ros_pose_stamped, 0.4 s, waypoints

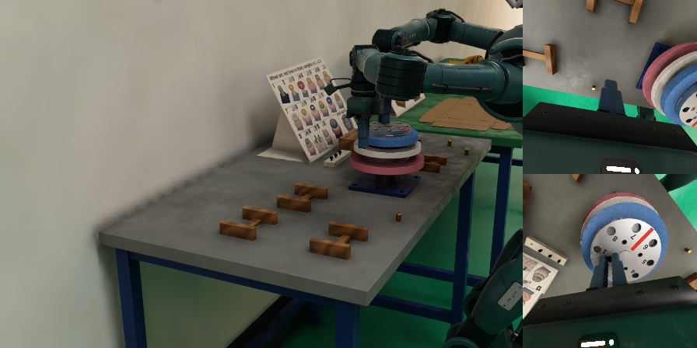R 412 15 185, 1 0 -100, -78 62 0, 9. L 389 232 173, 0 1 -100, 0 -100 -1, 0. Base. Camera -165 1730 620, 47 -83 -31, -88 -48 -3
right_pose: {position: {x: 0.4120, y: 0.0153, z: 0.1847}, orientation: {x: -0.434, y: 0.901, z: -0.001, w: 0.003}}
right_gripper: {position: 0.0089}
left_pose: {position: {x: 0.3891, y: 0.2321, z: 0.1726}, orientation: {x: -1.000, y: 0.001, z: 0.002, w: 0.003}}
left_gripper: {position: 0.0000}
base: {forward: 0.0000, left: 0.0000, turn_left: 0.000}

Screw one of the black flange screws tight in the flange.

right_pose: {position: {x: 0.4121, y: 0.0152, z: 0.1847}, orientation: {x: -0.377, y: 0.926, z: -0.001, w: 0.003}}
right_gripper: {position: 0.0000}
left_pose: {position: {x: 0.3891, y: 0.2321, z: 0.1725}, orientation: {x: -1.000, y: 0.001, z: 0.002, w: 0.003}}
left_gripper: {position: 0.0011}
base: {forward: 0.0000, left: 0.0002, turn_left: 0.000}
